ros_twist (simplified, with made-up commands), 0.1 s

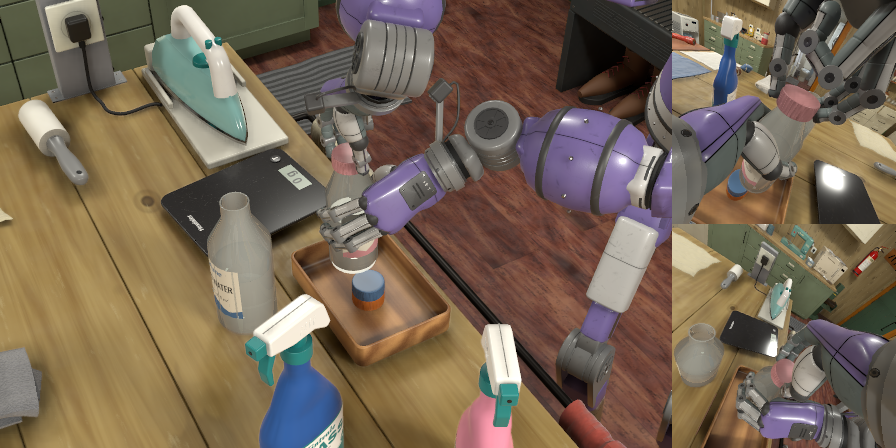R 491 -330 237, 0 -1 -100, -59 -81 1, 31, tips 1 24 122, 25 66 125, 7 73 125, -10 43 56. L 491 -346 147, 12 -81 -57, -99 -14 -1, 38, tips 13 -16 123, 22 -65 124, 4 -73 125, -12 -78 121. Camera 1203 179 917, -60 -44 -67, -58 81 -2

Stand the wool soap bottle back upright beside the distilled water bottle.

right_twist: {linear: {x: 0.000, y: 0.000, z: 0.000}, angular: {x: 0.00, y: 0.00, z: -0.05}}
right_gripper: {position: 0.016}
right_thumb: {thumb_x: 0.000, thumb_y: 0.000, thumb_z: 0.000}
right_index: {index_x: 0.000, index_y: 0.000, index_z: 0.000}
right_middle: {middle_x: 0.000, middle_y: 0.000, middle_z: 0.000}
right_ring: {ring_x: 0.000, ring_y: 0.000, ring_z: 0.000}
left_twist: {linear: {x: 0.000, y: 0.000, z: 0.000}, angular: {x: 0.00, y: 0.00, z: 0.00}}
left_gripper: {position: 0.023}
left_thumb: {thumb_x: -0.023, thumb_y: 0.115, thumb_z: 0.045}
left_index: {index_x: 0.002, index_y: -0.055, index_z: 0.020}
left_middle: {middle_x: 0.000, middle_y: -0.042, middle_z: 0.008}
left_ring: {ring_x: -0.002, ring_y: -0.021, ring_z: 0.006}
